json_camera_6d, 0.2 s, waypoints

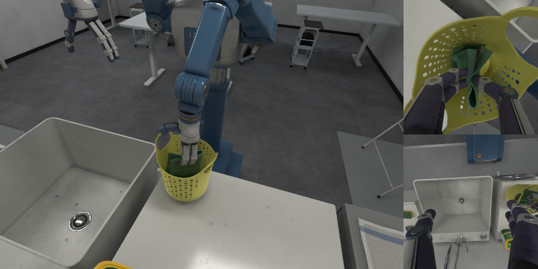R -324 -243 652, -4 75 66, 95 23 -21, 126, tips 0 -75 146, 12 74 147, -12 74 147. L -49 72 692, -11 79 61, -25 -61 75, 2, tips 0 10 143, 12 -10 145, -12 -10 145. Camera 650, 4 -75 -66
{"right": {"position": [-0.324, -0.243, 0.652], "rotation": [0.311, -0.619, 0.721, 0.950, 0.231, -0.211], "gripper": 0.126, "thumb": [0.000, -0.075, 0.146], "index": [0.012, 0.074, 0.147], "middle": [-0.012, 0.074, 0.147]}, "left": {"position": [-0.049, 0.072, 0.692], "rotation": [-0.961, 0.074, -0.265, -0.254, -0.615, 0.747], "gripper": 0.002, "thumb": [0.000, 0.010, 0.143], "index": [0.012, -0.010, 0.145], "middle": [-0.012, -0.010, 0.145]}}

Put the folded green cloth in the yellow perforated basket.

{"right": {"position": [-0.324, -0.243, 0.652], "rotation": [0.311, -0.618, 0.722, 0.950, 0.231, -0.211], "gripper": 0.126, "thumb": [0.000, -0.075, 0.146], "index": [0.012, 0.074, 0.147], "middle": [-0.012, 0.074, 0.147]}, "left": {"position": [-0.052, 0.063, 0.690], "rotation": [-0.961, 0.072, -0.267, -0.253, -0.619, 0.744], "gripper": 0.000, "thumb": [0.000, 0.007, 0.142], "index": [0.012, -0.008, 0.144], "middle": [-0.012, -0.007, 0.144]}}
